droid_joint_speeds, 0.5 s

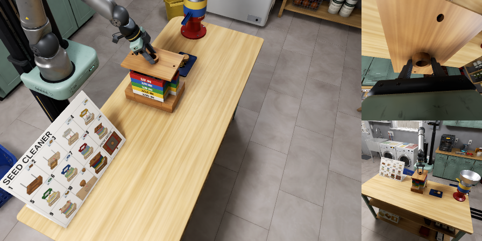R joints 2 4 20 128 3 18 -7, 483 154 248, 47 20 -86, -38 92 0, 49. Torso joints 527. Base. Camera 955 -620 1052, -23 53 -82, 91 41 1

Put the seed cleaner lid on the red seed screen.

[-0.01, 0.04, -0.01, 0.03, -0.04, -0.07, 0.03, 0.65, 0.000, 0.000, 0.000, 0.000]
